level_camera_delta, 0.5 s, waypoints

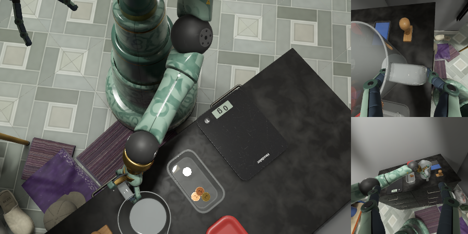R -208 538 309, 58 47 -66, -80 22 -55, 83, tips 0 -50 96, 0 49 97. L -109 853 48, -28 84 -46, -63 20 75, 40, tips 0 28 96, 0 -23 96. Camera 978, 1 97 26, 100 -1 0

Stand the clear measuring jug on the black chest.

R500500500500500500500 L500512500500500500485t500473491i500533486
